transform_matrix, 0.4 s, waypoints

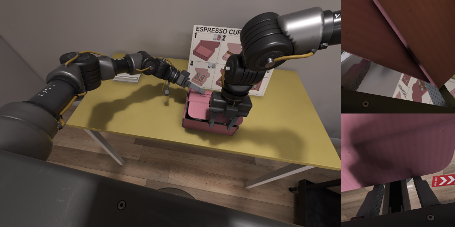R 407 -98 152, -18 0 -98, 3 -100 0, 50. L 616 -13 95, -8 -92 -37, 75 19 -64, 91. Base. Camera 121 15 584, 56 13 -82, 22 -98 0
right matrix: 0.983 0.025 -0.183 0.407 0.025 -1.000 -0.005 -0.098 -0.183 0.000 -0.983 0.152; gripper: 0.050
left matrix: -0.659 0.748 -0.083 0.616 0.332 0.190 -0.924 -0.013 -0.675 -0.636 -0.374 0.095; gripper: 0.091
base: 0.000 0.000 0.000

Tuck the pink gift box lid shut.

right matrix: 0.983 0.025 -0.180 0.430 0.025 -1.000 -0.004 -0.097 -0.180 -0.001 -0.984 0.119
left matrix: -0.658 0.748 -0.084 0.615 0.335 0.191 -0.922 -0.013 -0.674 -0.635 -0.377 0.094
base: 0.000 0.000 -0.001
